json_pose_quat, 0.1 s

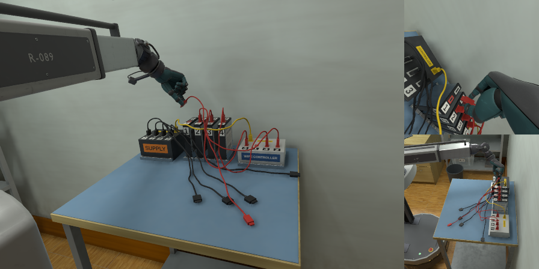R 810 55 229, -1 -49 -87, 100 0 -1, 0, tips 15 39 122, 16 66 123, 7 33 71, -8 29 64, -18 31 57. Base. Camera 3 -329 386, 88 35 -31, 34 -94 -9
{"arm": {"position": [0.810, 0.055, 0.229], "rotation": [0.175, 0.683, 0.685, -0.186], "gripper": 0.000, "thumb": [0.015, 0.039, 0.122], "index": [0.016, 0.066, 0.123], "middle": [0.007, 0.033, 0.071], "ring": [-0.008, 0.029, 0.064], "little": [-0.018, 0.031, 0.057]}, "base": [0.000, 0.000, 0.000]}

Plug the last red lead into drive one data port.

{"arm": {"position": [0.818, 0.048, 0.215], "rotation": [0.224, 0.667, 0.669, -0.238], "gripper": 0.001, "thumb": [0.016, 0.048, 0.119], "index": [0.017, 0.059, 0.122], "middle": [0.007, 0.033, 0.070], "ring": [-0.008, 0.029, 0.063], "little": [-0.017, 0.031, 0.058]}}
